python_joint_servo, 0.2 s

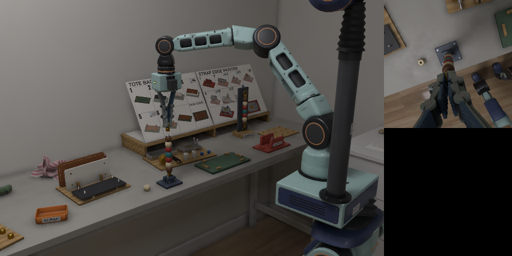R joints 10 39 53 71 -30 83 -128, 557 200 257, 0 1 -100, -22 -98 -1, 3. Torso joints 329. Base. Camera -505 1171 677, 66 -69 -30, -72 -69 -1
arm.servo_j([0.167, 0.687, 0.918, 1.246, -0.528, 1.445, -2.229])
arm.gripper.move(0.003)
torso.move(0.329)
base.move(0.000, 0.000, 0.000)

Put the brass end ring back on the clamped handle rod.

arm.servo_j([0.169, 0.689, 0.917, 1.258, -0.530, 1.432, -2.226])
arm.gripper.move(0.000)
